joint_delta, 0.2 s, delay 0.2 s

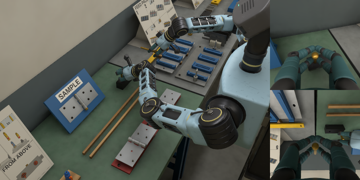R joints 67 73 -68 119 58 -69 -40, 536 -295 165, 57 0 -82, 0 100 0, 0, tips 19 -6 131, 19 7 131, -19 12 131, -19 -10 131. L joints 59 -11 -74 53 6 -53 152, 646 -146 80, 79 -22 -57, -27 -96 0, 0, tips 19 7 131, 19 -6 130, -19 -11 131, -19 11 131. Torso joints 738. Base. Camera 17 811 980, 37 -65 -66, -87 -49 0

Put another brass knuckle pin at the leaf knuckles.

R501500501501500499501500t500502499i500497499m500494498r500506498 L513511514538516467482500t500498500i500502499m500506498r500494498 B500500500
